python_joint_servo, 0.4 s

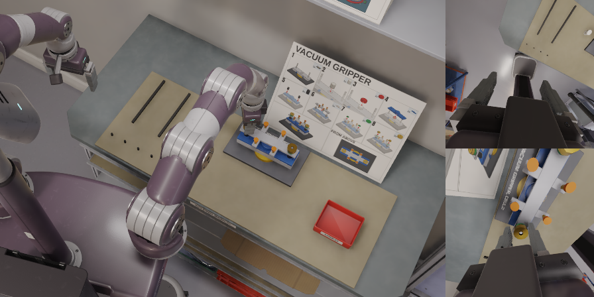R joints 14 63 13 69 0 36 57, 536 -308 116, -1 0 -100, -94 -34 1, 36. L joints -8 5 19 107 0 48 7, 396 142 370, 0 0 -100, 0 -100 0, 94. Torso joints 917. Base. Camera -349 -407 1627, 46 9 -88, 25 -97 3
right.servo_j([0.244, 1.092, 0.220, 1.206, -0.005, 0.627, 0.988])
right.gripper.move(0.036)
left.servo_j([-0.134, 0.086, 0.338, 1.875, 0.005, 0.835, 0.130])
left.gripper.move(0.094)
torso.move(0.917)
base.move(0.000, 0.000, 0.000)

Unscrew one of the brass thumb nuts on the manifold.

right.servo_j([0.243, 1.091, 0.228, 1.197, -0.003, 0.627, 1.760])
right.gripper.move(0.020)
left.servo_j([-0.134, 0.089, 0.338, 1.873, 0.005, 0.836, 0.130])
